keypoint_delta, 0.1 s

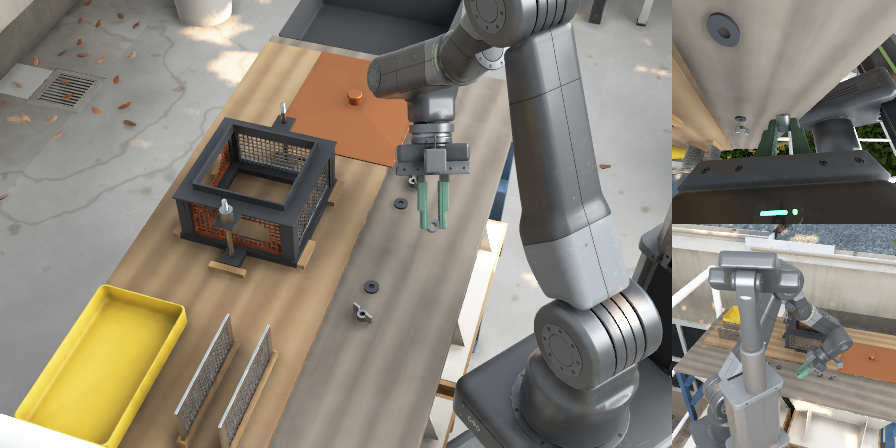R 145 986 924, 2 74 -67, 100 0 4, 18. Camera 1894, -1 73 68, 100 1 0

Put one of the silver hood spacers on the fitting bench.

R525517500483475483447475474
